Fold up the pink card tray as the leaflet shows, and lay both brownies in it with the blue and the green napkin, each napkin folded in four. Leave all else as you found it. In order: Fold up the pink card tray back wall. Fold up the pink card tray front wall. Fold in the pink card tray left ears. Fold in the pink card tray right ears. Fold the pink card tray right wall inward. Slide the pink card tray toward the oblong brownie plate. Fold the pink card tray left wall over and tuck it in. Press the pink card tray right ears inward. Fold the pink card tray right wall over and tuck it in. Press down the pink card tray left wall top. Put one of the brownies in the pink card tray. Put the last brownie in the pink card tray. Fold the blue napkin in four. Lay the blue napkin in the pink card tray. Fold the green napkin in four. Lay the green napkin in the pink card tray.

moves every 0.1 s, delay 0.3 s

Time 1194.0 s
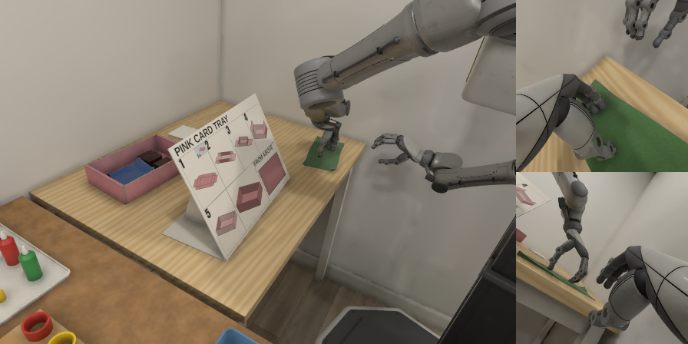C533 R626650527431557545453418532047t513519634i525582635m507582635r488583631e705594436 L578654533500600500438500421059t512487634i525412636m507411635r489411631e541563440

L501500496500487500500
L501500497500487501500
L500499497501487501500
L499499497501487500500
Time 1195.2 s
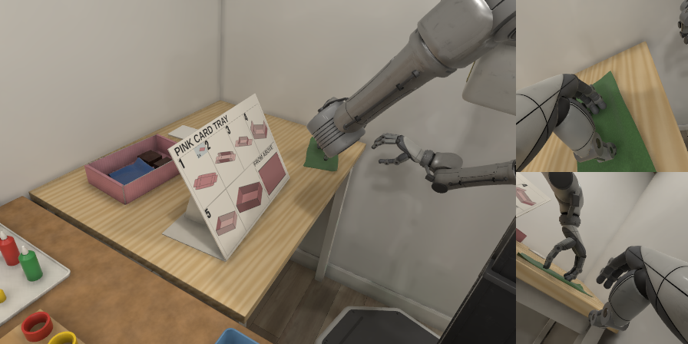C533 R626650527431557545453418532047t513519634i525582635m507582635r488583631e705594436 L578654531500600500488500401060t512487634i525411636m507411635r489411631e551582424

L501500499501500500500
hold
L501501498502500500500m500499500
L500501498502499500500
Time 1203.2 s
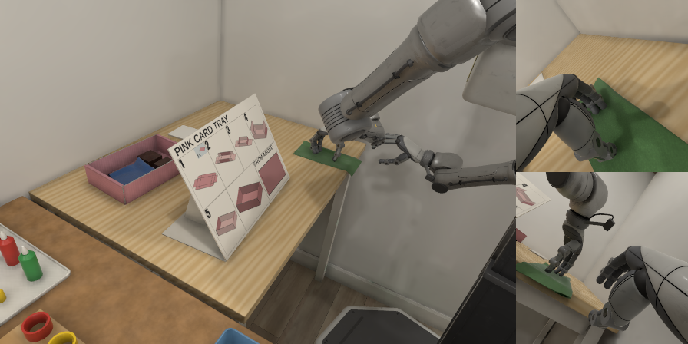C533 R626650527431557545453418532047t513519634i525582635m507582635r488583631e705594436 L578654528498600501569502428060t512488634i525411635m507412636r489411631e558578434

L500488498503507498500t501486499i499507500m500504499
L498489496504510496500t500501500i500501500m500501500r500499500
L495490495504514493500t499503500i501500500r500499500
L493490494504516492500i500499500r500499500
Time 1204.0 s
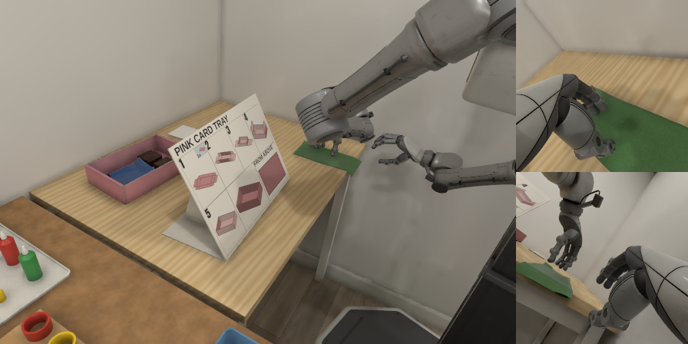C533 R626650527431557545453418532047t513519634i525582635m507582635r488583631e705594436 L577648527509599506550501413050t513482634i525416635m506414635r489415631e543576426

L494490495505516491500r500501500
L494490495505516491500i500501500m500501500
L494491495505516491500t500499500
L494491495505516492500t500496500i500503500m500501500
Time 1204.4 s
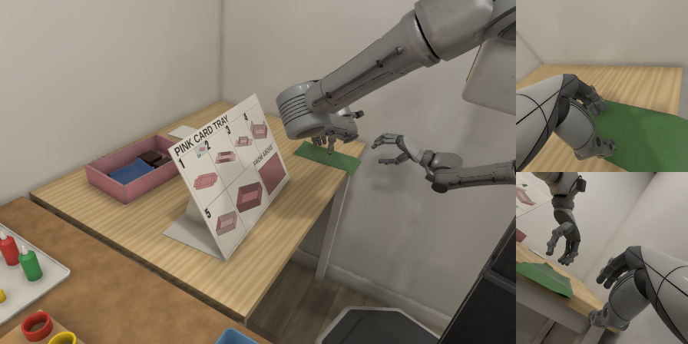C533 R626650527431557545453418532047t513519634i525582635m507582635r488583631e705594436 L575644525524597510525503403051t513482634i525416635m506415635r489415631e531571421

L493491495504516492500t500499500i500501500m500501500r500501500
L494491495504517492500t500498500i500502500m500501500
L496491494505515492500t500501500i500499500
L508495484509509494500i500499500
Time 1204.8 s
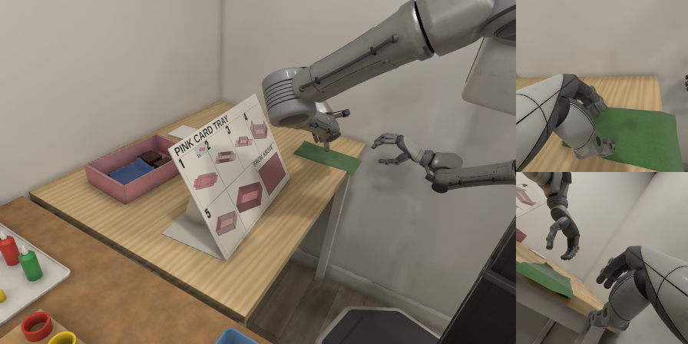C533 R626650527431557545452418532047t513519634i525582635m507582635r488583631e705594436 L573641523537592509503509400047t514480634i525417635m506416635r489416631e522563419

L520500473513503497500
R498500496 L527502466516499498500
R496502493501500501500 L528502465517498498500
R494503493501499501500 L528503466516498498500i500501500
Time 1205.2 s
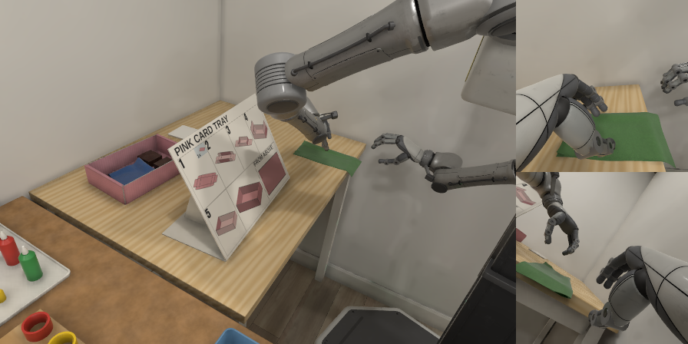C533 R626650527431557545452418532047t513519634i525582635m507582635r488583631e705594436 L575638519547588511487519403047t513481634i525417635m506417635r489416631e517557420

R493503495501499501500 L528504468516498499500
R493504495501499501500 L528505468516498499500
R495504494501499502500e491502499 L526504470515498499500
R497502496 L517502480510499499500
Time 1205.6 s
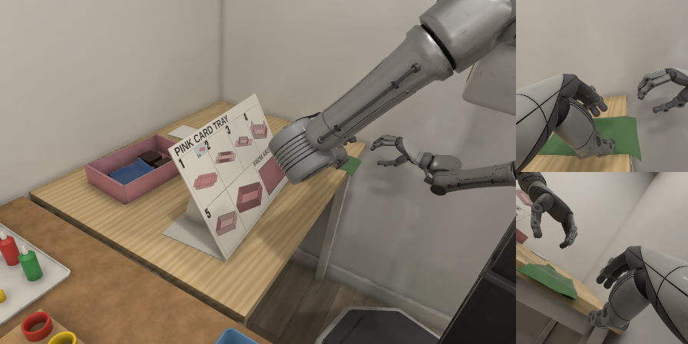C533 R625651525431556545453417530047t513519634i525582635m507582635r488583631e703594436 L586638505548582532489541410047t513481634i525417635m506417635r489416631e528580393

L507501492
R500500500
hold
hold
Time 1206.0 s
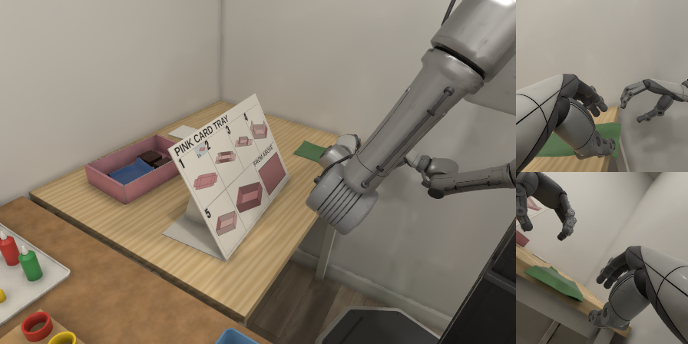C533 R622652523429554545455416529047t513519634i525582635m507582635r488583631e700595436 L595639496549574546491557418047t513481634i525418635m506417635r489416631e546592374

hold
hold
R502499499 L501500499
L501500500
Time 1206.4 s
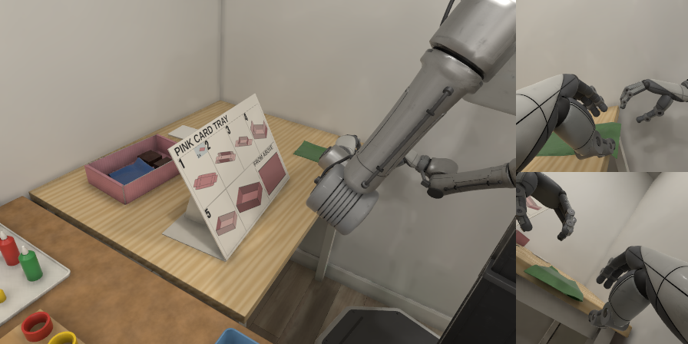C533 R622653523429554545454416529047t513519634i525582635m507582635r488583631e700595436 L594640497549574546491556418047t513481634i525418635m506417635r489416631e546592374

hold
hold
hold
R498501498 L503503498504496503500
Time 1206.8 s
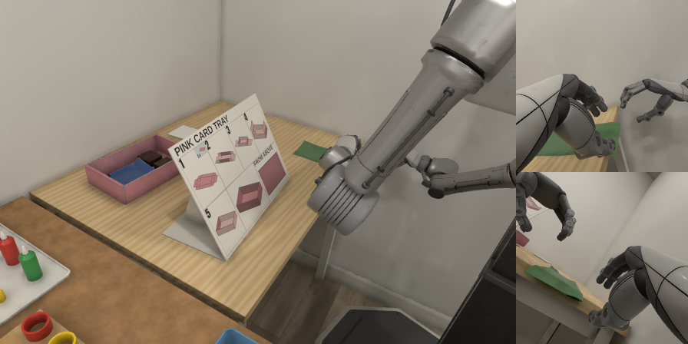C533 R623652523429554545454416529047t513519634i525582635m507582635r488583631e701595436 L595640496549574546491556418047t513481634i525418635m506417635r489416631e546593374

R496502497 L506507497508491505500
R495502496501500501500 L508510496509489506500
R496503496 L507510496509488507500
R495504496500499501500 L507510497509488507500
R495503497500499501500 L506511497509489507500
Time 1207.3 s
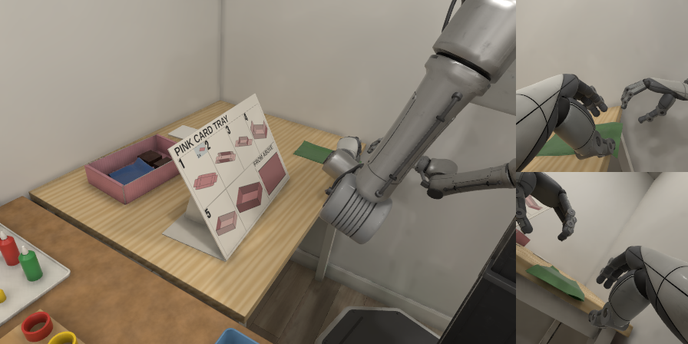C533 R622653523429554545454416529047t513519634i525582635m507582635r488583631e700595435 L595641497544573552494561421047t513481634i525418635m506417635r489416631e556596370

R495503497 L506511497509489507500
R495503496501500501500 L506510497509489507500
R495503496501499501500 L507510497509488507500
R495503496 L507510497509488507500
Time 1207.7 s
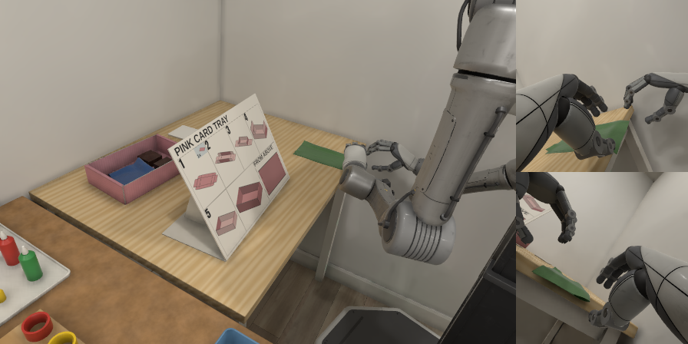C533 R620654521428553545455415528047t513519634i525582635m507582635r488583631e698596436 L597645496529569566500569428047t513481634i525418635m506417635r489416631e583601364

R495503497 L507510497509489507500
R495502498501500501500 L506511498508490506500e530495515
R494502499 L503513500506492504500e512498515
R493502499500500501500 L500513503504495503500e497501514
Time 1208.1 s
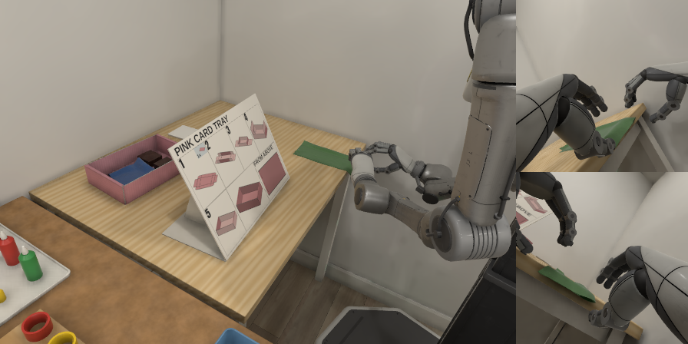C533 R617656520427551545456414527047t513519634i525582635m507582635r488583631e696597437 L599649495508560579503579439047t513481634i525418635m506417635r489416631e606600366

R490501502 L499514504503498502500e490502514
R487499506 L499513504503499501500e488503515
R485498509 L497508510e486503515
R486499508 L495502516e486503515
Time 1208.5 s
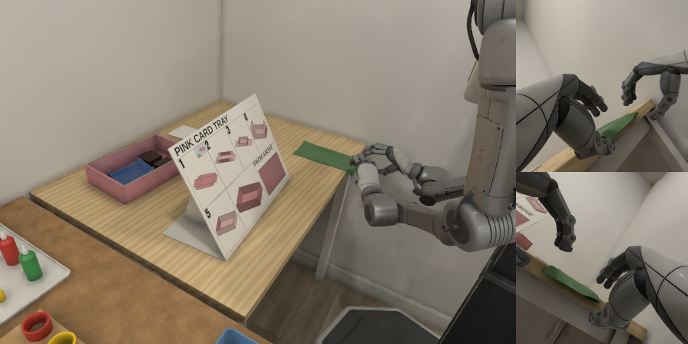C533 R615657520426550545457414526047t513519634i525582635m507582635r488583631e693598438 L600654496495552585504585448047t513481634i525418635m506417635r489416631e613599372

R491499504 L494499519e486502515
R497499501 L494499517e487501514
L497499510e491501509
L499499503e497501503
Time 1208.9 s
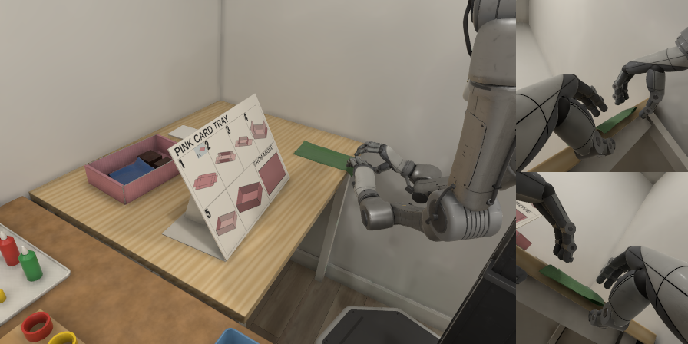C533 R609657523426550545457413527047t513519634i525582635m507582635r488583631e690599441 L599658500494550587504587450047t513481634i525418635m506417635r489416631e607600379

Le500500499
hold
hold
hold
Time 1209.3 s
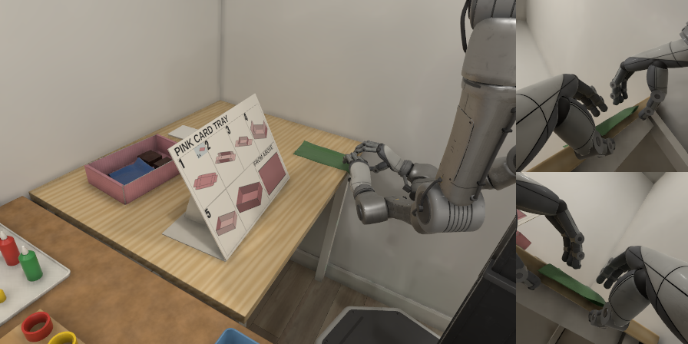C533 R609657524426550545457414527047t513519634i525582635m507582635r488583631e689599441 L597658505494550586504587450047t513481634i525418635m506417635r489416631e604601383

R499499499 L499500499
hold
R499499499
hold
hold
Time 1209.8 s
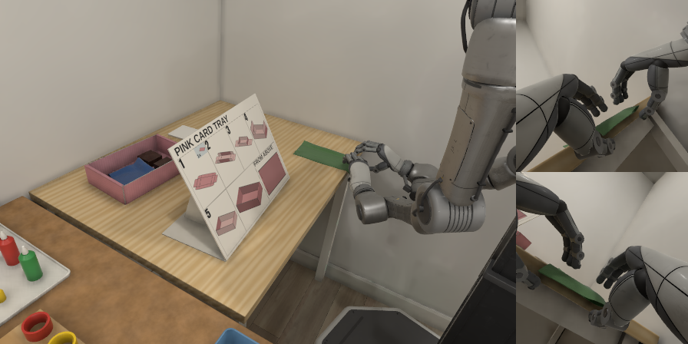C533 R608657524426550545457414527047t513519634i525582635m507582635r488583631e689599441 L597658505494550586504586450047t513481634i525418635m506417635r489416631e604601383

hold
R499498500t501503500i500496500m500497500r500496500 L499498501t500497500i500504500m500503500r500504500
R497498501t500504500i500498500m500499500r500494500 L499496503t500498500i500502500m500501500r500506500e496501501
R497497501t501511498i499495499m500497499 L499496503t501491499i500505499m500503499r500506500e495501499
Rt500501500i500498500m500498500r500499500 L500497500t500499500i500502500m500502500r500501500e495501497
R500497499t500502500i500496500m500496500r500497500 L500496499t500497500i500504500m500504500r500503500e496501497
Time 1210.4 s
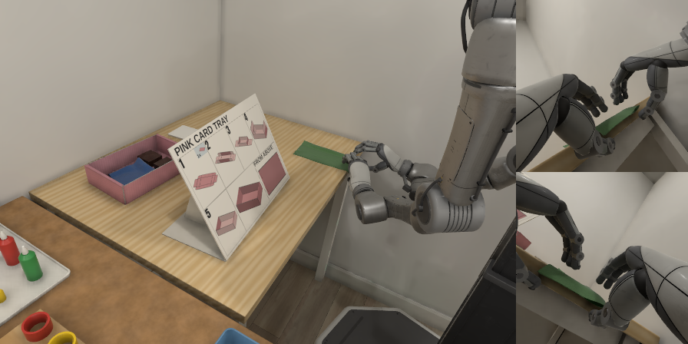C533 R608657524426550545457414527044t514521634i525580635m507581635r488581631e689599441 L597658506494550586504587450044t514480634i525420635m506419635r489419631e603601383

Rt500501501i500497501m500496501r500495500 L500496499t500498501i500504501m500504501r500505500e496500497
R501497499i500496500m500496500r500495500 L500497499i500505500m500504500e496501497
Rt500503500i500495500m500495500r500495500 L500497499t500497500i500505500m500505500r500505500e496501497
R500498499t501504500i500494500m500495500r500496500 Lt501496500i500505500m500505500r500504500e496501497
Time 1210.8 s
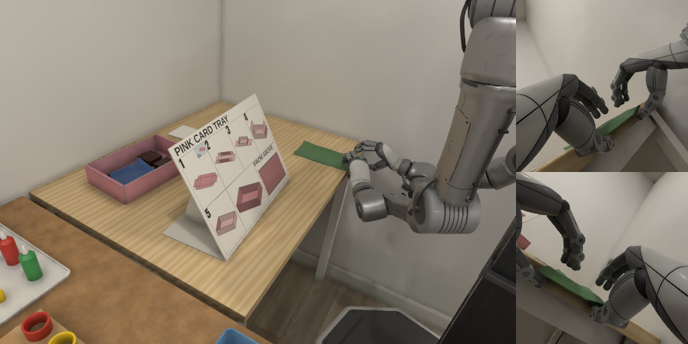C533 R607656524426550545457414527035t514525634i525576635m507577635r488576631e689599441 L596656507494550586504586450036t514476634i525424635m506422635r489424631e601601382

R500498498m500495500 L501498499t501496500m500505500
Rt501503500 Lt501496500m500504500e497500499
Rt500504499i500497499r500497500 Lt500499500i500502500m500501500r500502500
Rt500500501i500499500r501500500 Lt500493498i499506498m500502499r500505500
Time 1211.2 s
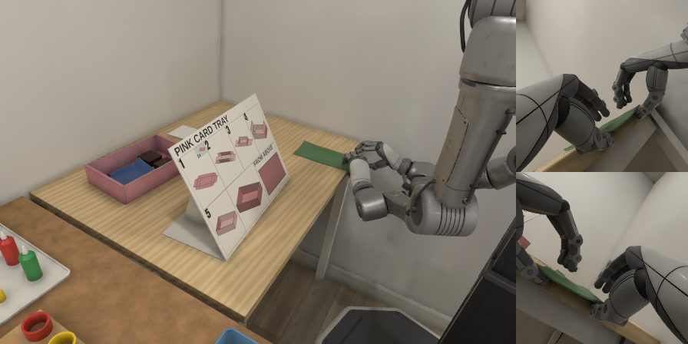C533 R607656524426550545457414527025t515530634i525570636m507571635r488570631e689599441 L596656506494550586504586450026t515471634i525430636m506428635r489430631e600602381

Rt500502500i500499500m500498500r500499500 L500499499t500498500i500502500m500502500r500501500
Rt500503500i500496500m500495500r500496500 Lt500497500i500503500m500504500r500503500
Rt501505500i500495500r500495500 Lt500499501i500503500m500504500r500505500
Ri500495500m500495500r500495500 Lt500497501i500505500m500505500
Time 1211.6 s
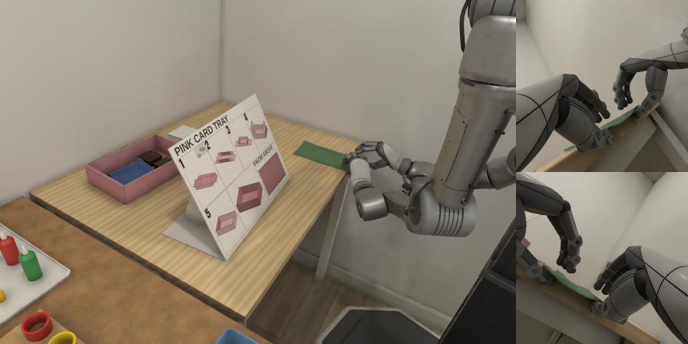C533 R607655524426550545457414527020t515532634i525568635m507569635r489568631e689599441 L597656507494550586504586450017t516466633i524435635m506432635r489434631e599602381

Rt501504500i500495500m500495500r500495500 Lt500497500i500504500m500504500r500505500
Rt501504500i500495500m500495500r500495500 Lt501495500i500504500m500504500r500505500
Rt501504500i500495500m500495500r500495500 Lt501495500i500505500m500505500r500505500
Rt501504500i500495500m500495500r500495500 Lt501496500i500504500m500505500r500505500
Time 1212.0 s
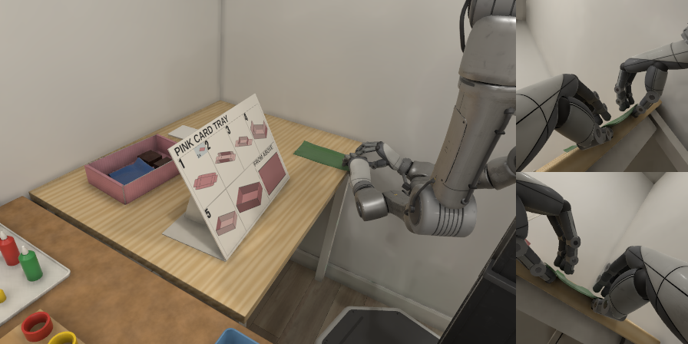C533 R607655524426550545457414527010t516537634i525562635m507563635r489563631e689599441 L596655507494550586504586450010t516464634i525438635m506437635r489438631e599602381

Rt501504500i500494500m500495500r500494500 Lt501496500i500505500m500505500r500505500
Rt501505500i500494499m500494500r500494500 Lt501495500i500505499m500505500r500505500
Rm500494499 Li500506499m500505500
Rt501508498i499495498m499496498 Lt501493500m500505500
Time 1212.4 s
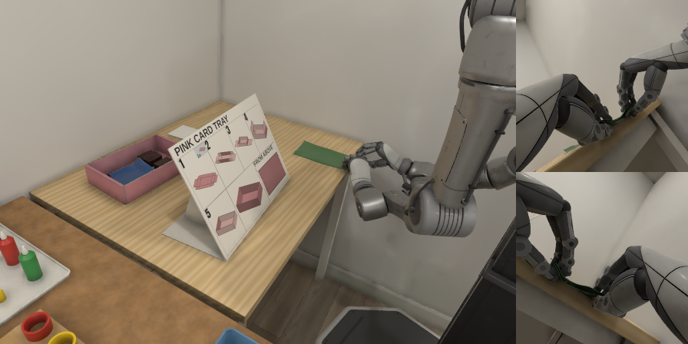C533 R607655524426550545457414527000t517540635i525557636m507557636r489556632e689599441 L596655507494550586504586450000t517459634i525443636m506443635r489445632e599602381

Rt502517494i497490496m499493496 Lt501490497i498505498m500503498
Rt503525490i496486494m499491495 Lt502481493i497510496m500506496
Rt503527490i496485494m499490495 Lt503479492i497512495m499507496
Rt503526490 Lt502483494i497510496
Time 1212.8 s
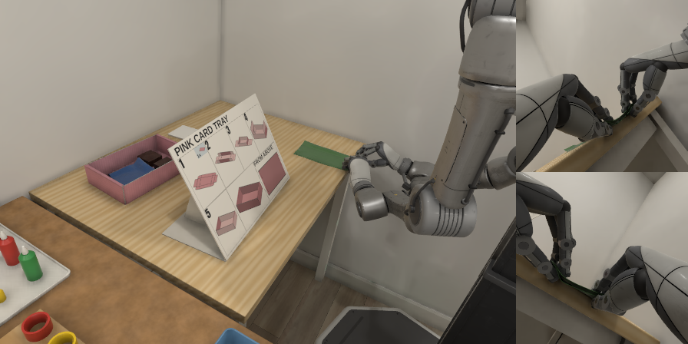C533 R607655524426550545457414527000t517540636i526554636m507556637r489551632e689599441 L596655507494550586504586450000t517459636i526446636m507445637r489449632e599602381

Rt503525490 Lt502483494m499507497
Rt503524491i493488495 Lt502483494
Rt503524490 Lt502482494
Rt503524491 Lt502482494i498510496
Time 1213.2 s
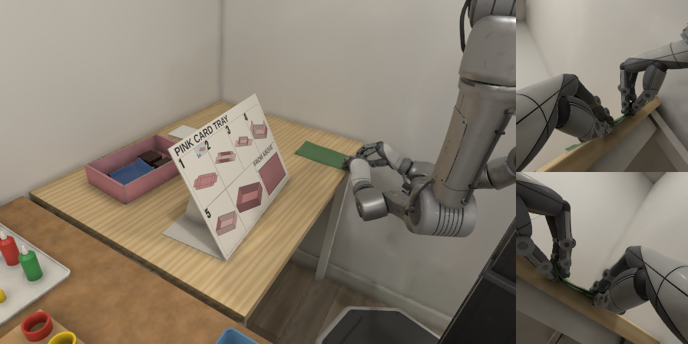C533 R607655524426550545457413526000t517543635i529552635m506554636r489551632e689599441 L596655507494550586504586450000t517458635i526446636m506446636r489449632e599602381

Rt503524491 Lt502481494i498511496
R500499500t503523491 L500499499t502481494
R499495500500500499500t503524490 L499495499t502480493
R498491499500500498500t503524490 L499491500499499499500t502484494i497509496m500506497e498500493
R498489499499501497500t503523490 L499489500499499498500t502484495i497508497
R498488499499501497500t503523490 L498488500499500498500t502481494i496509497
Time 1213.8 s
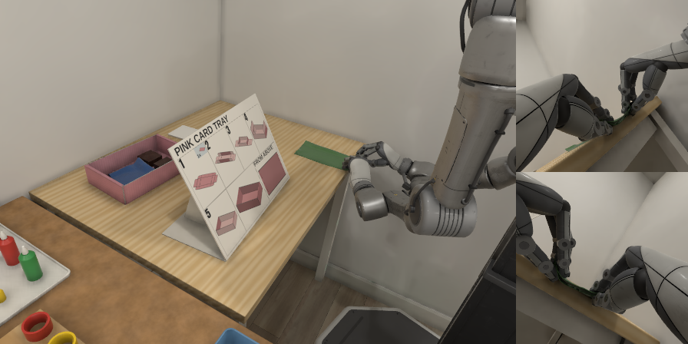C533 R607655524426550545457414527000t517543635i528553635m506555636r489551632e689599441 L596655507494550586504586450000t517458636i527446636m506446636r489449632e599602381

R499485499499501496500t503523490 L498486500499500497500t502483495i497507498
R499482500498501496500t503523491 L499483501498500497500t502485495
R498480500498501495500t503523491 L499481500498500496500t502485495
R498480500498501495500t503523491 L498481500498500496500t502485495
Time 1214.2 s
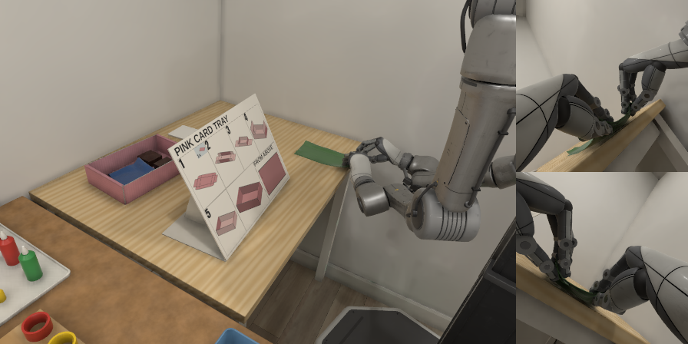C533 R607651524429554545454416528000t517543635i528553635m506554636r489551632e691598438 L596651507495552585507585448000t517458636i526446636m507446636r489449632e599602378

R498480500498501495500t503524491 L498481500498500496500t502485495
R498481500498502495500t503523491 L498481500498500496500t502485495
R496482501497502494500t503523490 L497482501498500496500t502485495
R495483502497501493500t503523490 L495483502498500495500t502485495
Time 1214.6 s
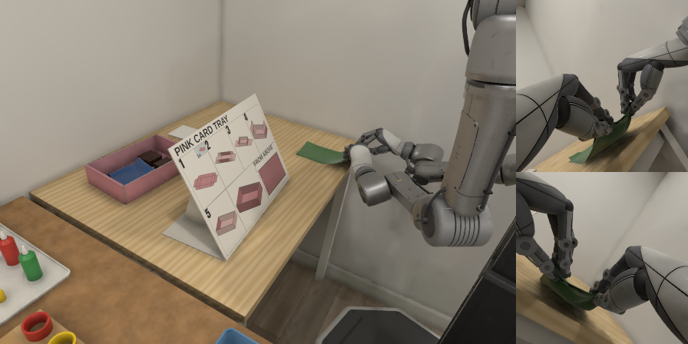C533 R606643525434561544448421532000t517543635i528553635m506554636r489551632e696596434 L595644507498555583511583445000t517458636i526447635m507446636r489449632e602601374

R494483502497501493500t503523490 L494484503498500495500t502485495
R493482502497501493500t503523491 L494484503497500495500t502485495
R494482502497502493500t503523491 L495483502497500495500t502485495
R493483503497502493500t503523491 L494484502497500495500t502485495
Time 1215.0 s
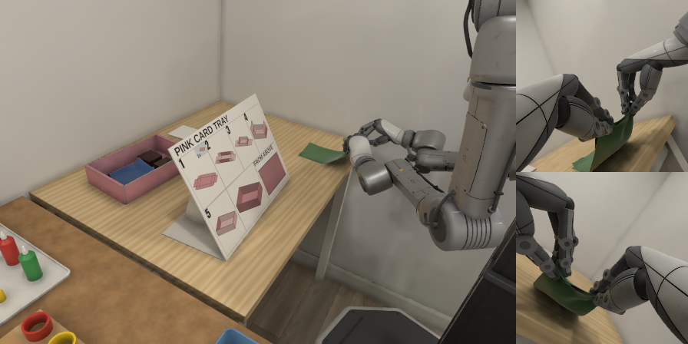C533 R605637526441569542441428536000t517544635i528553635m506554636r489551632e701595434 L594637508502558581517580443000t517458636i526447635m507446636r489449632e605601372

R489488505496502492500t503523491 L491489505497500494500t502485495
R485493507496502490500t503523491 L486494507496499493500t502485495
R483495509495502489500t503523491 L484496509496500492500t502485495
R483496509495502489500t503523491e502502555 L483497509496500492500t502485495
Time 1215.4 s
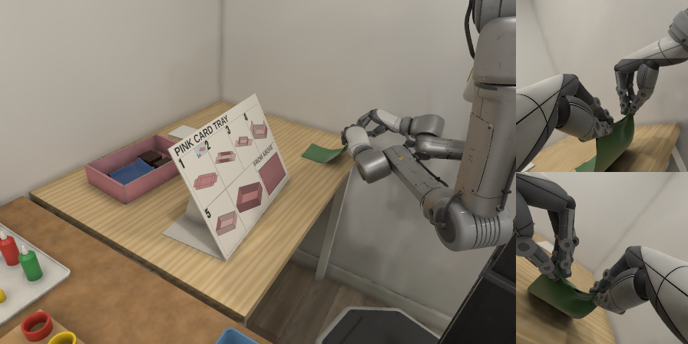C533 R602630527450577540435436542000t517544635i528553635m506554636r489551632e707594441 L592631510506561579522576439000t517459636i526447635m507446636r489449632e609600372

R483500508495502488500t503523490e495502552 L483501508496500492500t502484495
R483505508495503488500t503523490i493487494e486502545 L483505508495500492500t502484495e487502513
R483507508494503487500t503523491e479502540 L484507508495500491500t502484495e483501513
R484507507495502488500t502523491i494485494 L485507507495499492500t502484495e483501511
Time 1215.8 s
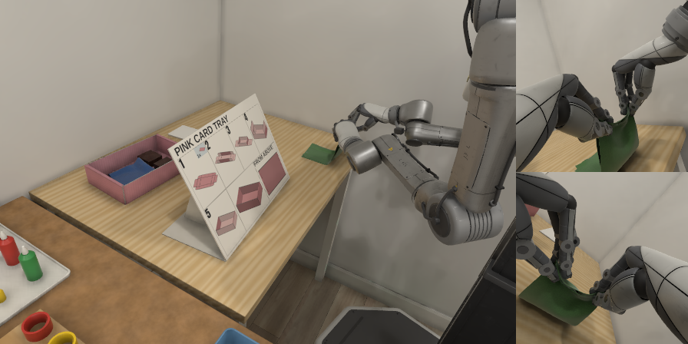C533 R596629531464586535428450548000t517544635i528553635m506554636r489551632e709595460 L585630514513565575531569434000t517459636i526447635m507446636r489449632e607600376

R489503504497501492500t502523491 L490505503497499495500t502484495e490501507
Rt502523491 Lt502484495e497501503
Rt503523491 Lt502484495
Rt503523491 Lt502484495
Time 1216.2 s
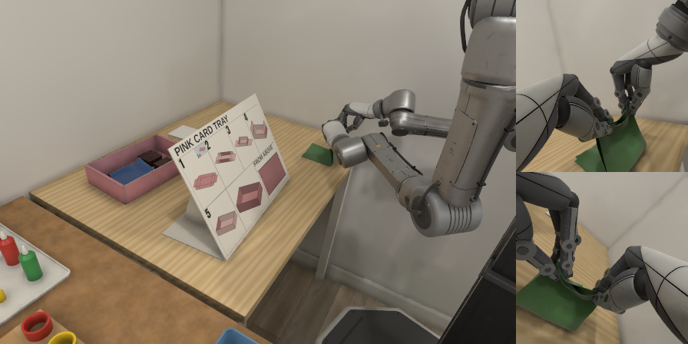C533 R589633534481594529422467554000t517544635i525556636m506554636r489551632e702596476 L579633517521568570539560430000t517459636i526447635m507446636r489449632e601601381

Rt503523491 Lt502484495
Rt503523491 Lt502485495
R499500499t503523490 Lt502485495
Rt503523490 Lt502484495
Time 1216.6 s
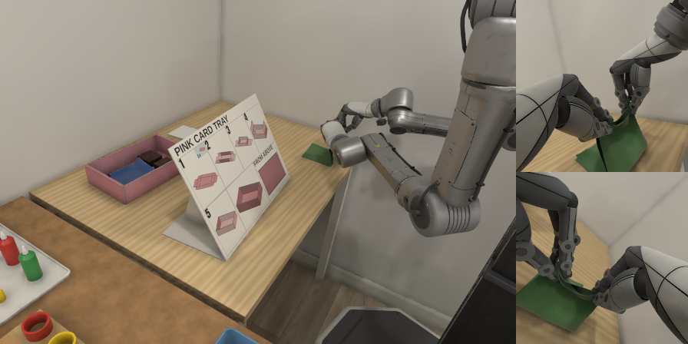C533 R589633534482594529422468554000t517544635i525556636m506554636r489551632e701597478 L579633517521568570539560430000t517459636i526447635m507446636r489449632e600601382

Rt503523490 Lt502484495
Rt503523491 Lt502484495
Rt503523491 L500499499t502484495
R499499499t503523491 Lt502484495
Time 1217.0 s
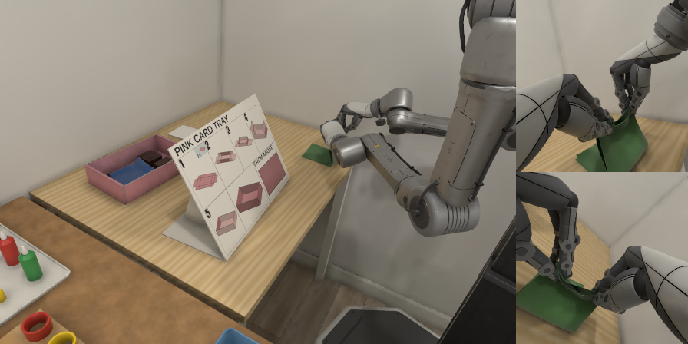C533 R589633535482594529422468554000t517544635i525556636m506554636r489551632e700597478 L579633517521568570539560430000t517459636i526447635m507446636r489449632e600601382

R496501501498500497500t503523491 L497502501499500498500t502484495
R490506505496501493500t503523490 L491506503497500495500t502485495
R485510508496502490500t503523490 L486510506496500493500t502485495e478501509
R482511510495503489500t503523491 L484512506495500492500t502484495
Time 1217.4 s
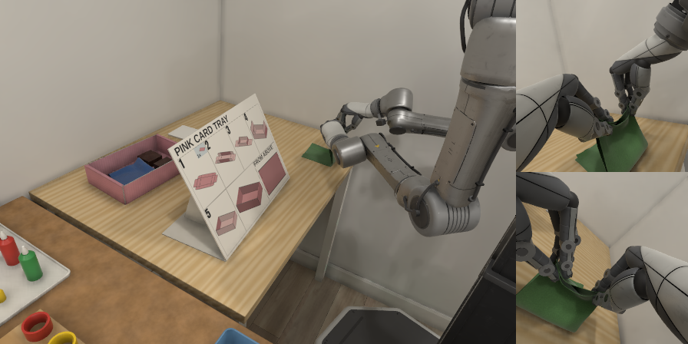C533 R589633535482594529422469554000t517544635i525556636m506554636r489551632e700597478 L579633517521568570539559430000t517459636i526447635m507446636r489449632e600601382

R484509508495503490500t503523491 L486510506496500493500t502484495
R487508505496502491500t503523491 L489508505497500494500t502484495e480499508
R491507504497501492500t503523491 L491508503497500495500t502484495
R491507504497501492500t502523491 L491509503497500495500t502484495
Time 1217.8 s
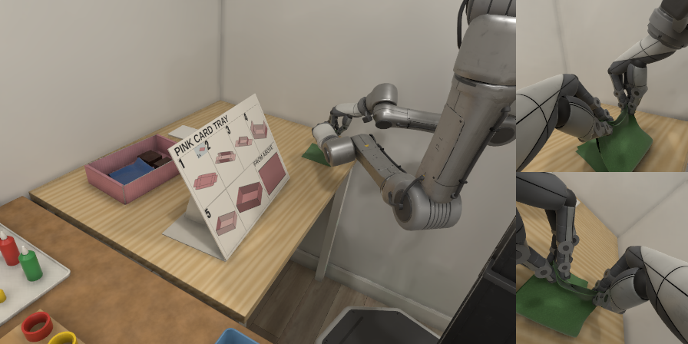C533 R583638538496597522421484558000t517544635i525556636m506554636r489551632e691597486 L573638520529570566545551426000t517459636i526447635m507446636r489449632e593602385

R491508504497502493500t502523491 L492508504497500495500t502485495
R490508504497502494500t502523491 L492508504497500496500t502485495
R491508504498501495500t502523491 L492509503498500497500t502484495
R492508504498501495500t502523490 L492509503498500497500t502484495
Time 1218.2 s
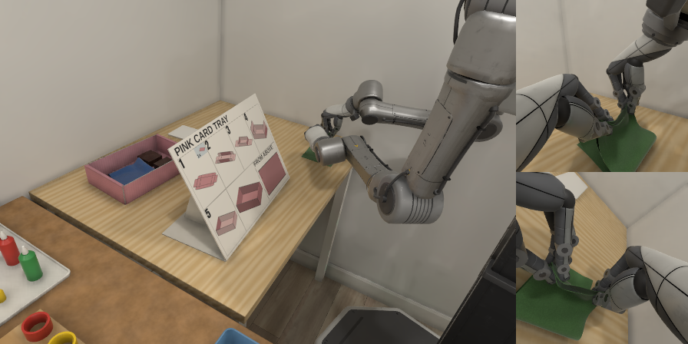C533 R579641540508598517421496561000t517544635i525556636m506554636r489551632e681597491 L570642522534570563549544424000t517459636i526447635m507446636r489449632e586601389

R494506502t502522490 L495506501t502484495
R497502501500500498500t502522491 L498502500499500499500t502484495
Rt502523491 L500499499t502484495
R501499499500500500500t502523491 Lt502485495
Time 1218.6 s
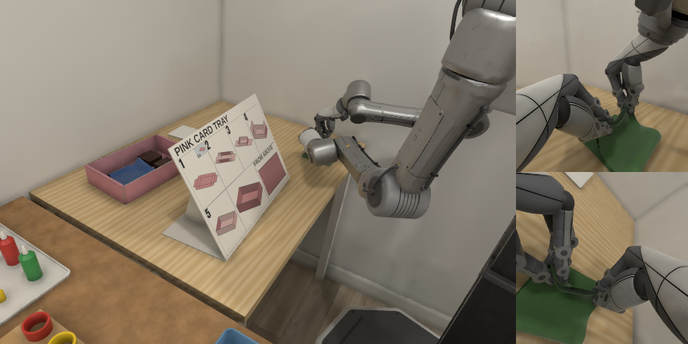C533 R576646542516598513422505562000t517544635i525556636m506555636r489551632e672596494 L566646524538570560551539423000t517459636i526447635m507446636r489449632e581601392

R501499499t502523491 Lt502485495
Rt502523491 Lt502484495
Rt502523491 Lt502484495
R501499499t502523491 Lt502484495
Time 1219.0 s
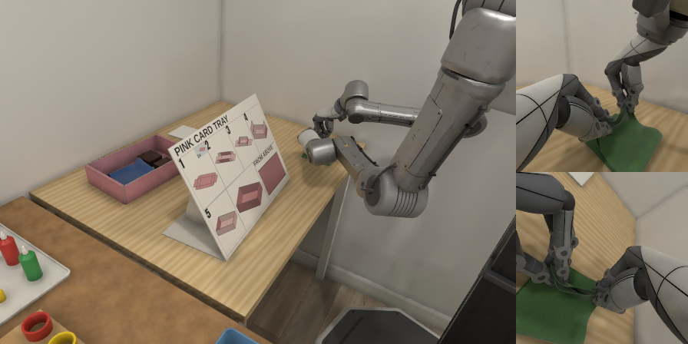C533 R576646542517598513422505562000t517544635i525556636m506554636r489551632e671596494 L566646524538570560551538423000t517459636i526447635m507446636r489449632e580600392

Rt502523491 Lt502484495
R501498499t502523491 Lt502484495
Rt502522491 Lt502485495
Rt502522490 Lt502485495
R500500499t502522490 L500500499t502484495
R497504501t502523491 L498504500t502484495
